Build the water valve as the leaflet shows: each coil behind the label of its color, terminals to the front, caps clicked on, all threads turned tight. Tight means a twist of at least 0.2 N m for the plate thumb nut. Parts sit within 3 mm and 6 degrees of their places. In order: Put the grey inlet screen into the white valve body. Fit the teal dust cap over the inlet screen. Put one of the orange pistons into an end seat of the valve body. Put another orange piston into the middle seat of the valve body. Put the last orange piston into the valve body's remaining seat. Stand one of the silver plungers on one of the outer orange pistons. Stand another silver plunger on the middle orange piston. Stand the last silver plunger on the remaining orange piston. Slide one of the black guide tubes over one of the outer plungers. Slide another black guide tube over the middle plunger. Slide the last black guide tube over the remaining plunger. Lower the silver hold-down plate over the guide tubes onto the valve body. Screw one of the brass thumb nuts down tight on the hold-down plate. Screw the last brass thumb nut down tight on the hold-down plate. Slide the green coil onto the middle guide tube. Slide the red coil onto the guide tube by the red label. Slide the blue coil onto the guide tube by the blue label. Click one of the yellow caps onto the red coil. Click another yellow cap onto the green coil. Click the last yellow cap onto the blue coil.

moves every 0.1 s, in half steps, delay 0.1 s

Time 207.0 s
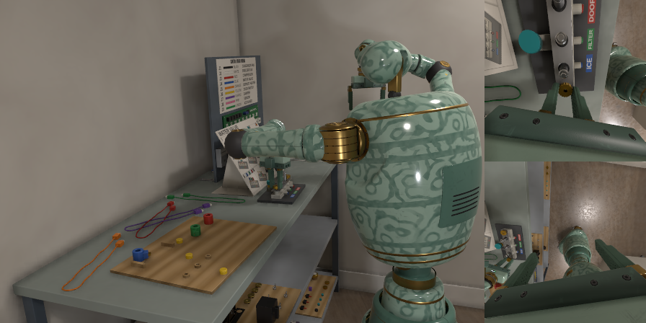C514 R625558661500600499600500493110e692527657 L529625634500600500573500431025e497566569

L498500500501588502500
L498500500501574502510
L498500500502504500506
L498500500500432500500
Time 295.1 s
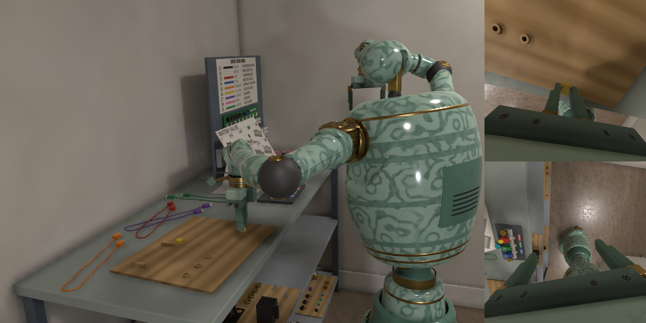C514 R625558661500600499600500493110e692527657 L497623537499600499537502593019e515565468

L542482623
L542484623
L540482623
L540480623502500499500e446486637
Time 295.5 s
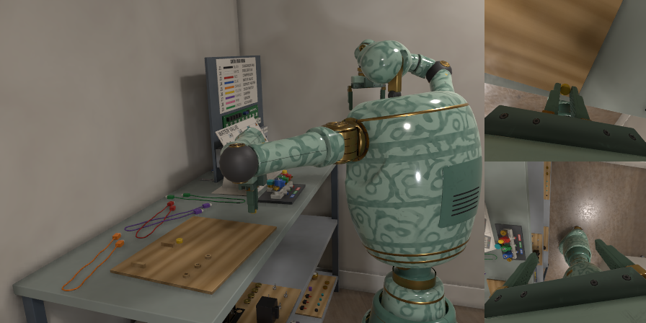C514 R625558661500600499600500493110e692527657 L506619564499600499537502593019e494562493

L540480623e462480639
L541482621
L542482623
L542480623
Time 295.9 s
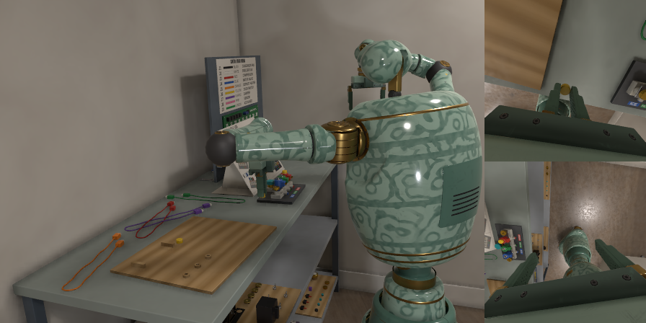C514 R625558661500600499600500493110e692527657 L515616590500600498537502593019e486558524

L540480623
L540480623
L540482623
L541482621
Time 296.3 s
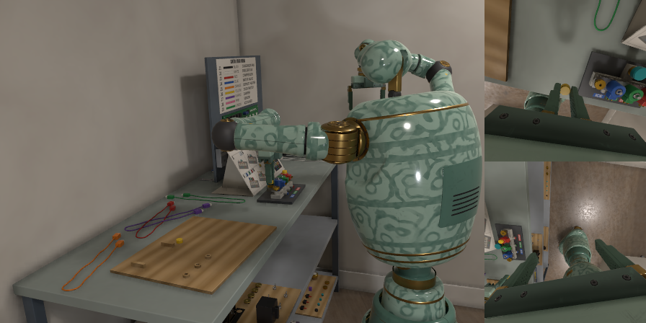C514 R625558661500600499600500493110e692527657 L524612616500600498537502593019e490555554

L541482621
L536490614504500499500
L531500600
L522514571
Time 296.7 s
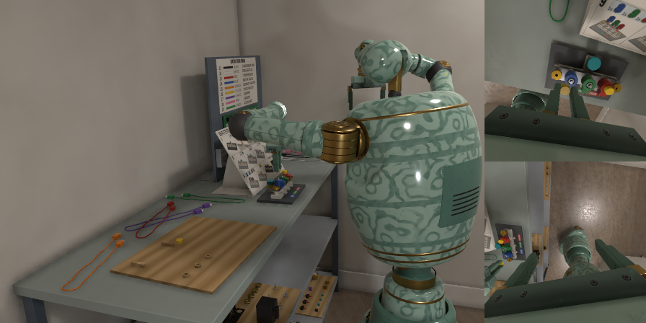C514 R625558661500600499600500493110e692527657 L532609642500600498537501593019e503553577

L514524545
L505526522
L499518506
L498508500
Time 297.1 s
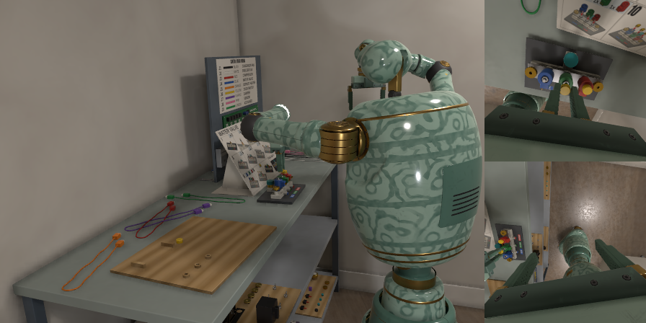C514 R625558661500600499600500493110e692527657 L536614653500600499537500593019e510557586

hold
hold
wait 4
L502500500
L502502500
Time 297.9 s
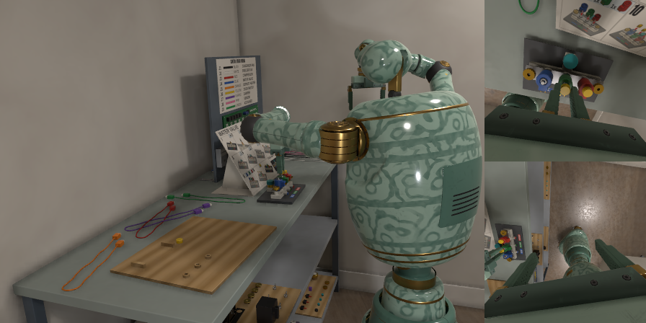C514 R625558661500600499600500493110e692527657 L536615653500600500537500593019e510557585

L502504499
L502506499
L500508498
L500508500
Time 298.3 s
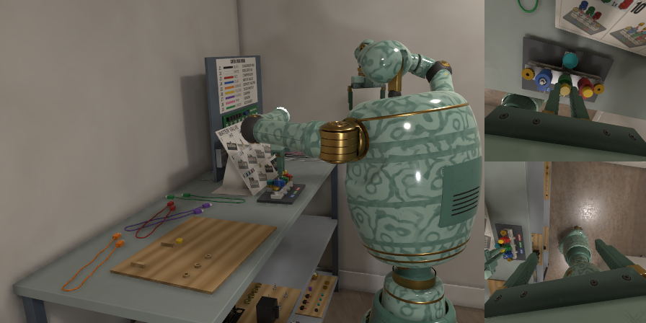C514 R625558661500600499600500493110e692527657 L536616653500600500537500593019e510558586

L500508500
L500506498
hold
hold
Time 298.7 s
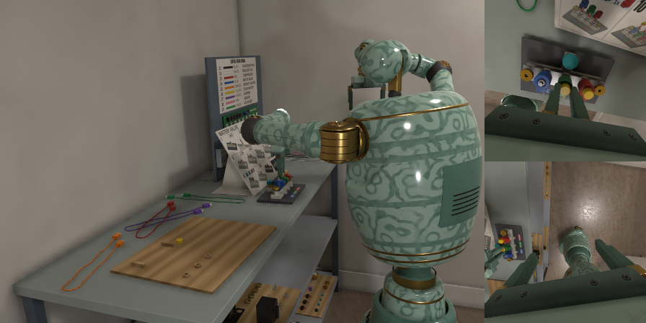C514 R625558661500600499600500493110e692527657 L536618653500600500537500593019e510559586

L500508498
L500510498
L500514498
L500516498
hold
L500514498498500500500
L500510498
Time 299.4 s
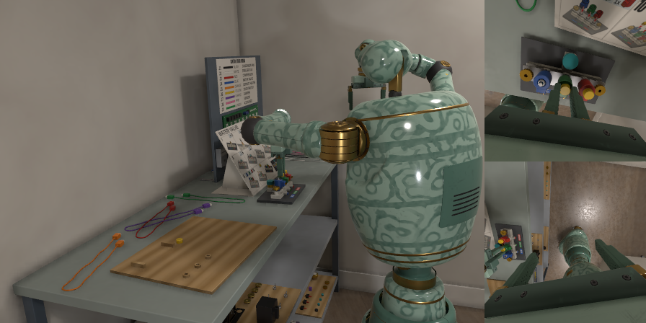C514 R625558661500600499600500493110e692527657 L537618653500600501537500593019e510559586

L500504498
L500500498
L500496498
hold
hold
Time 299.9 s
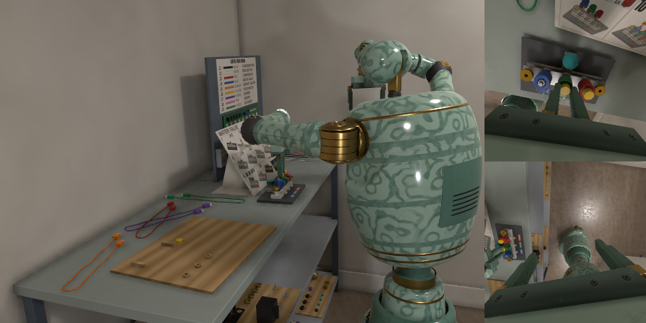C514 R625558661500600499600500493110e692527657 L537618653500600500537500593019e510559586

L500498498500500500510
hold
hold
L500500500
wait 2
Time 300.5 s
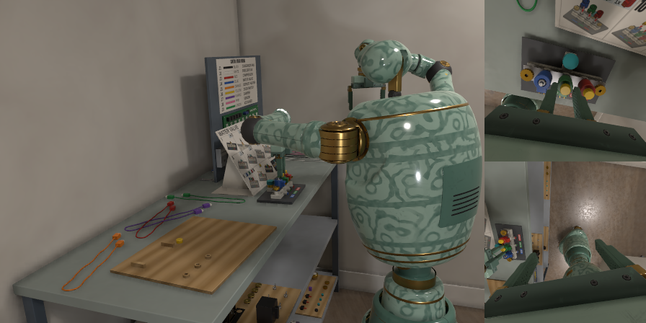C514 R625558661500600499600500493110e692527657 L536618653500600500537500593029e510559586

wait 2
L500480498
L496462493
L473460467
L451472439
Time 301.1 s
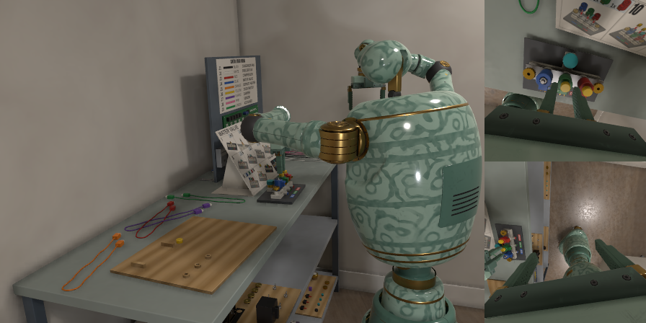C514 R625558661500600499600500493110e692527657 L536614653500600500537500593029e510556585

L436488423
L433502420e443510420
L435510420
L435512420
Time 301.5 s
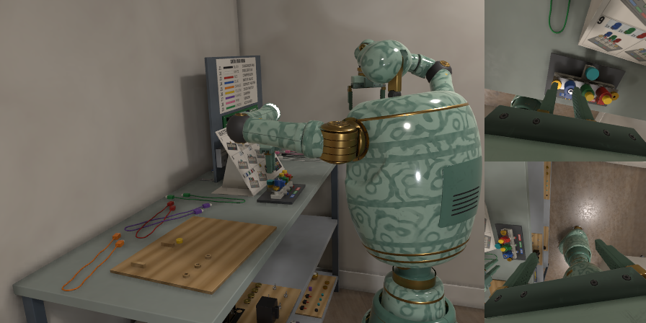C514 R625558661500600499600500493110e692527657 L524611638500600500537500593029e498555570

L435512419
L435512419
L433512420
L433512420
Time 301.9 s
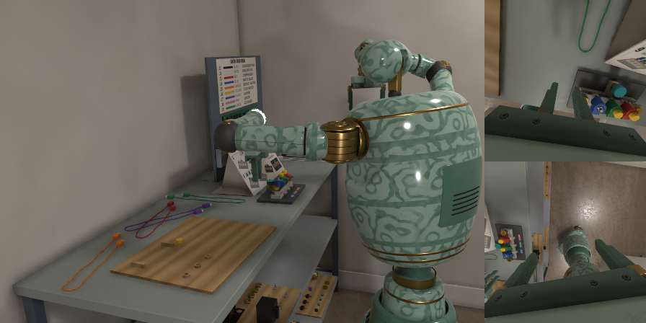C514 R625558661500600499600500493110e692527657 L510613621500600500537500593029e489557551

L435512419
L435512419500500502500
L435510420
L434510422
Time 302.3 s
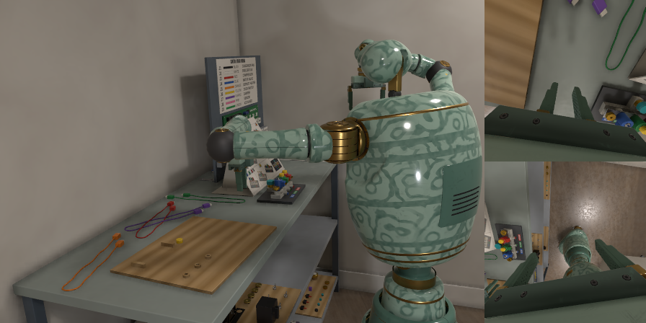C514 R625558661500600499600500493110e692527657 L495616603500600500537500593029e486560531

L436512423
L437512421
L435512420
L435510420
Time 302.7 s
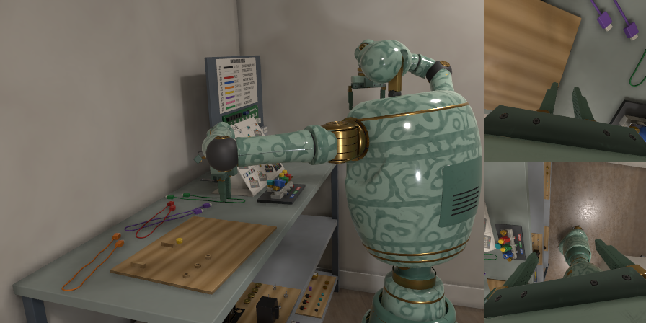C514 R625558661500600499600500493110e692527657 L481618586500600500537500593029e487562514

L435510420
L437510421
L437512421
L435512420
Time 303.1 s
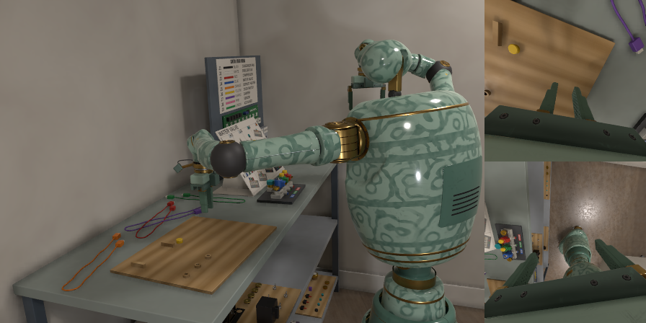C514 R625558661500600499600500493110e692527657 L466621569500600500537500593029e491562501

L434508422500500502500
L438508425
L451514439
L465522457
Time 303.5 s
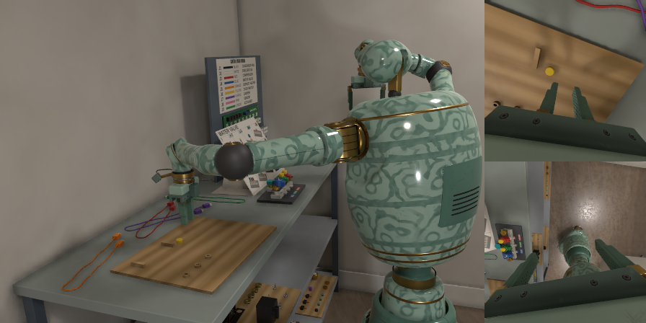C514 R625558661500600499600500493110e692527657 L452623552500600500537500593029e494562494

L482524479
L495522495
L500512500
hold
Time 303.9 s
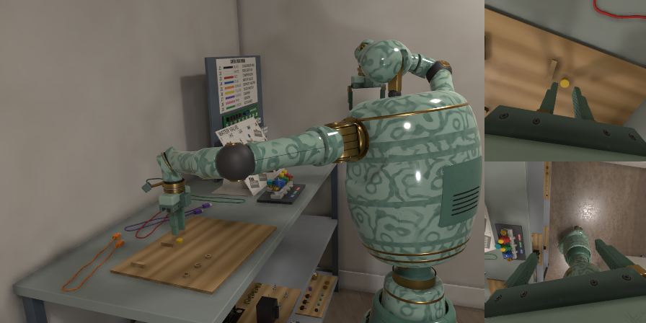C514 R625558661500600499600500493110e692527657 L447628546500600500537500593029e494562493

hold
hold
hold
L500500498
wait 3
L500516498
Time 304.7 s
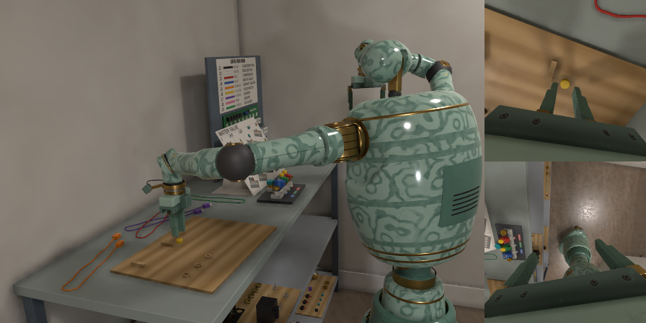C514 R625558661500600499600500493110e692527657 L447629546500600500537500593029e494562493

L500532498
L500530498
L500518500
L500508500
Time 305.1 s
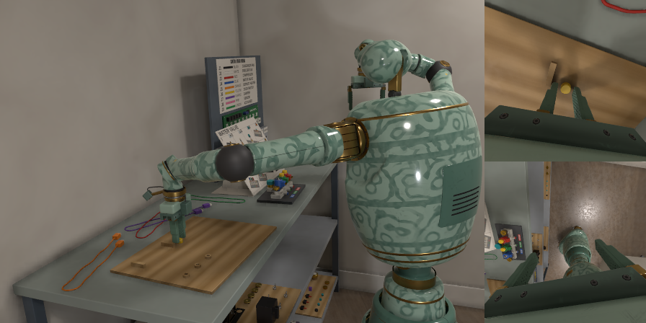C514 R625558661500600499600500493110e692527657 L447634546500600500537500593029e494562493

hold
hold
L500498498500500500471
hold
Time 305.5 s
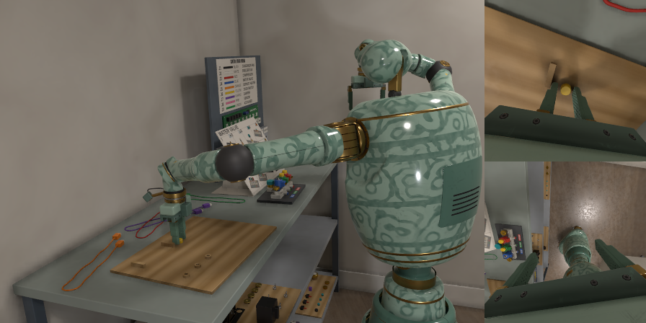C514 R625558661500600499600500493110e692527657 L447635546500600500537500593029e494563494

L500500500
hold
hold
hold
L500480498
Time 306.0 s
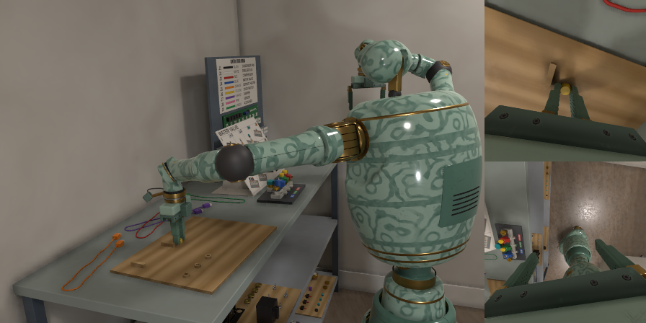C514 R625558661500600499600500493110e692527657 L447635546500600500537500593019e494563494

L505460503
L526454527
L547458553
L561470570
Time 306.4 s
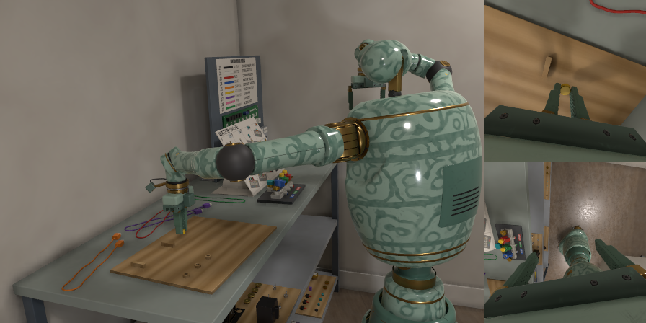C514 R625558661500600499600500493110e692527657 L451627550499600500537500593019e494562493

L568480576
L571484579
L571484579
L570482579e480500549
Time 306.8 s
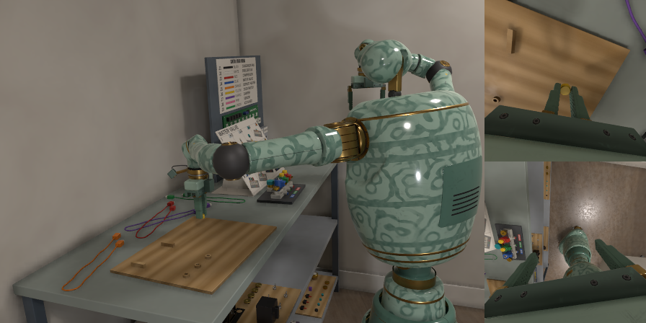C514 R625558661500600499600500493110e692527657 L466623567499600500537501593019e492562498

L570482579500500498500e481494555
L570482579
L571482579
L571482579
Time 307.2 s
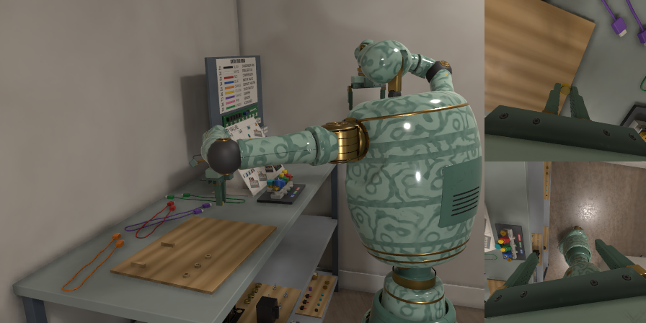C514 R625558661500600499600500493110e692527657 L481619584499600499537501593019e488562510

L570482579
L570482579
L570482579
L570482579
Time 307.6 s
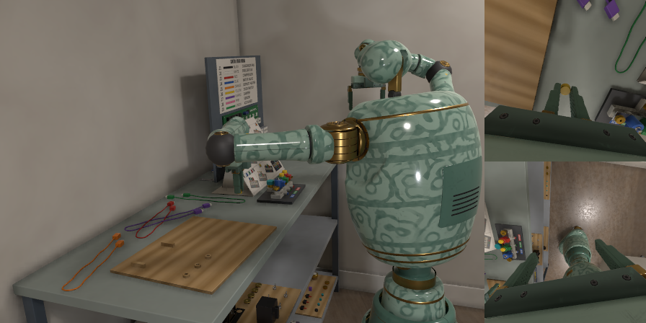C514 R625558661500600499600500493110e692527657 L496615602499600499537501593019e486561528

L570482577
L570480577
L572482577500500498500
L570482579
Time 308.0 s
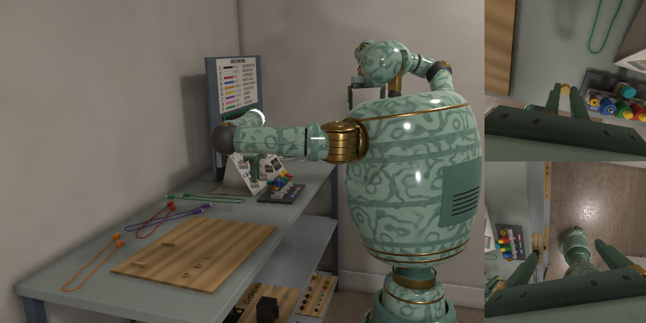C514 R625558661500600499600500493110e692527657 L511612619499600499537501593019e488557548

L570482579
L570490577
L567500574
L548516555
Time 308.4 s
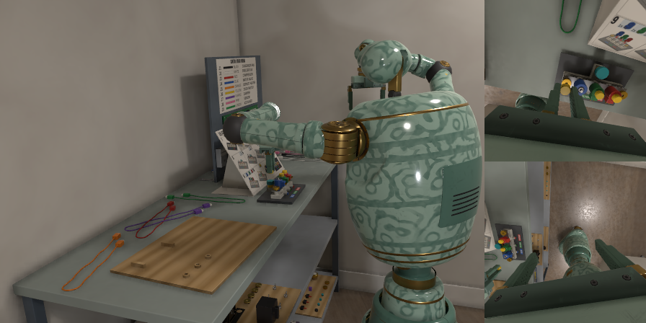C514 R625558661500600499600500493110e692527657 L527609636500600499537501593019e496554568

L529526534
L511526515
L503520503
hold
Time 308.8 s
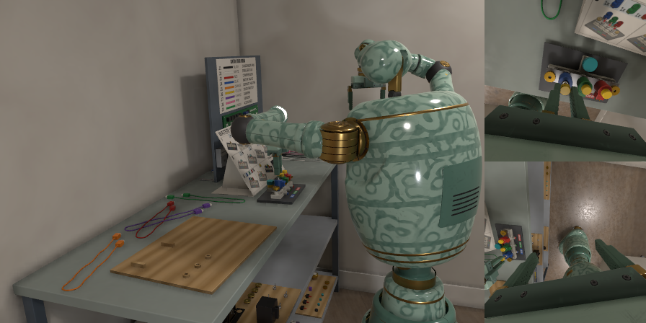C514 R625558661500600499600500493110e692527657 L532614643500600499537501593019e502556577

L499502498
hold
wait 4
L502500499
L502504499
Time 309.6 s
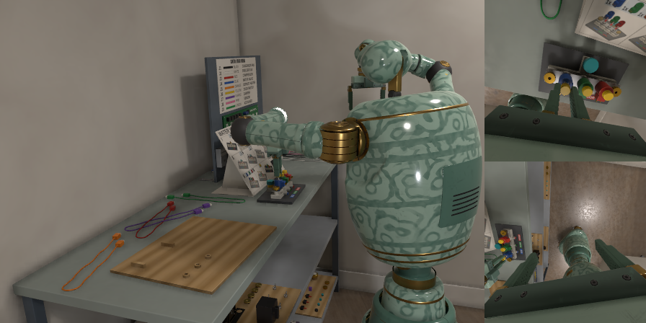C514 R625558661500600499600500493110e692527657 L532615642500600500537500593019e502557577

L502506499
L502508499
L500508498
L500508500
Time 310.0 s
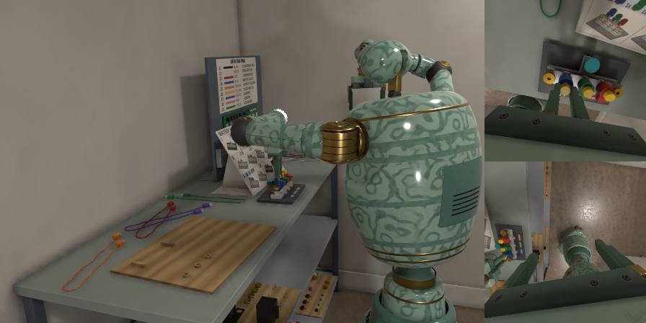C514 R625558661500600499600500493110e692527657 L533617642500600500537500593019e502558577

L500510500
L500508498
L500502498
hold
hold
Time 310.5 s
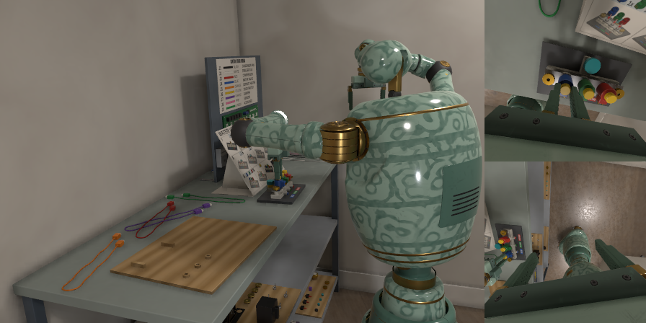C514 R625558661500600499600500493110e692527657 L533618642500600500537500593019e502559577

L500506498
L500510498
L500512498
L500514498
L500516498
hold
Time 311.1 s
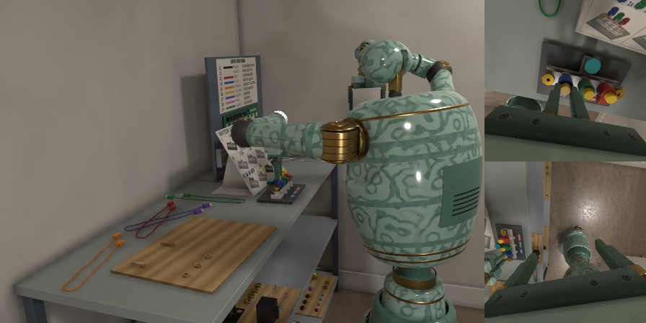C514 R625558661500600499600500493110e692527657 L533618642499600500537500593019e502559577

L500508498
L500504498
L500498498
L500494498
hold
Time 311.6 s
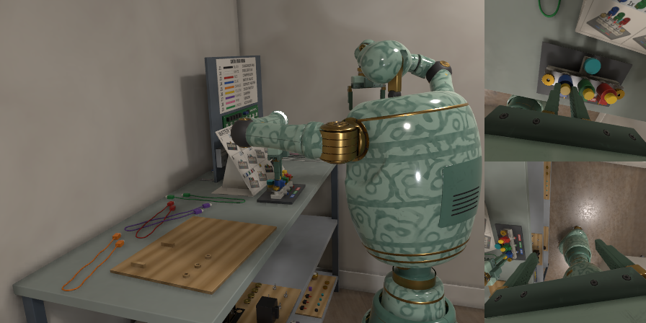C514 R625558661500600499600500493110e692527657 L533618642500600500537501593019e502559577

hold
L500496498500500500510
L500498498
hold
hold
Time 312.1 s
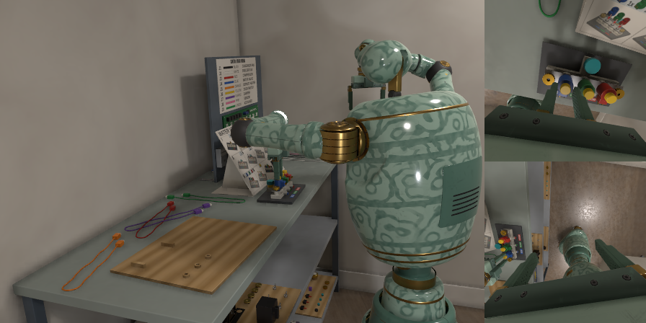C514 R625558661500600499600500493110e692527657 L532618642500600500537500593029e502559577

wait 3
L500480498
L502458499
L504432499
L506414499500500500540
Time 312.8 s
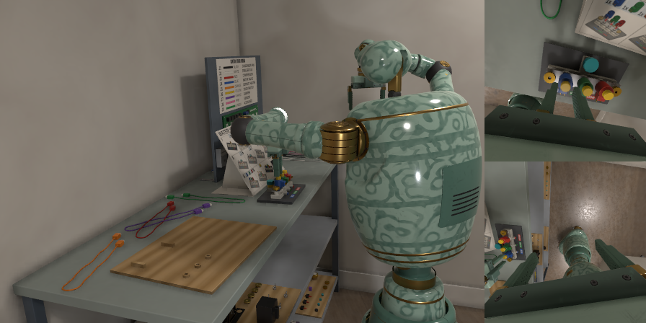C514 R625558661500600499600500493110e692527657 L533614642500600500537500593029e502556577

L516410502500500500540
L532416504500500500540
L553432509500502500540
L571452513498500500524e540470532
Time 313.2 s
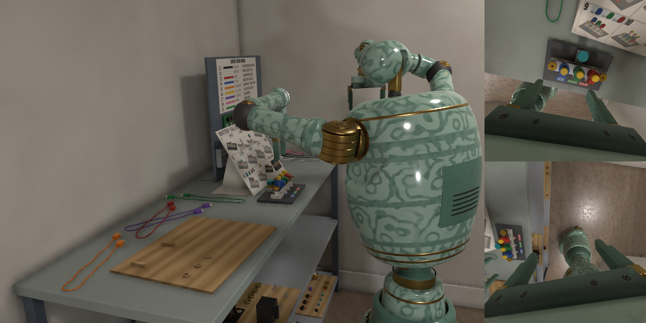C514 R625558661500600499600500493110e692527657 L536595643500600500537500593086e505544578

L569472513
L555488509500500500500
L537496507
L522498503
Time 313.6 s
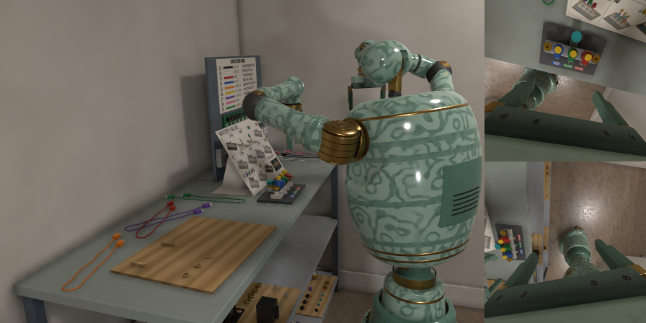C514 R625558661500600499600500493110e692527657 L550588646499600499537501593110e513538584

L510500500
hold
hold
hold
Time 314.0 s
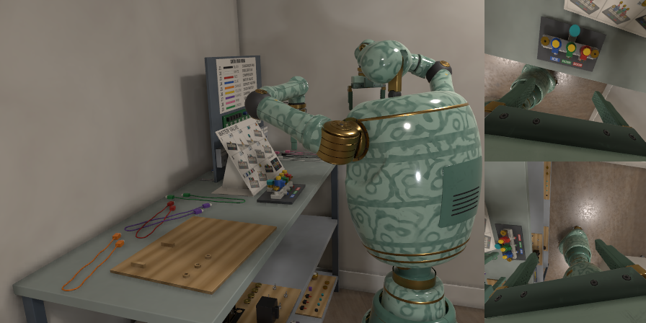C514 R625558661500600499600500493110e692527657 L553588646499600500537501593110e515538585

hold
hold
hold
hold
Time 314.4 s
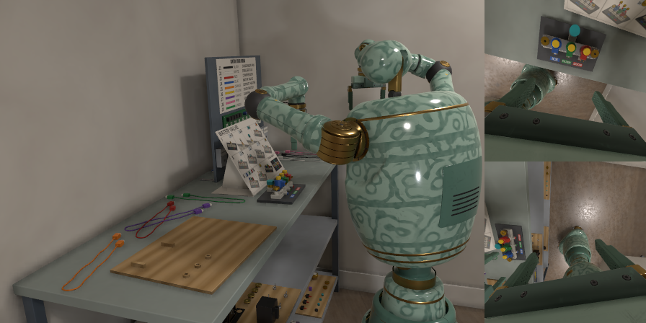C514 R625558661500600499600500493110e692527657 L553588646500600500537500593110e515538585

hold
hold
hold
hold
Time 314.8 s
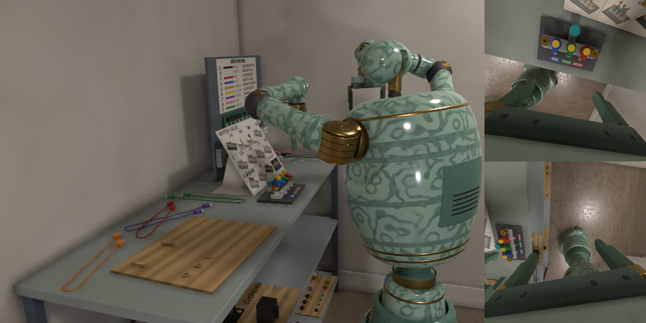C514 R625558661500600499600500493110e692527657 L553588646500600500537500593110e515538585

done
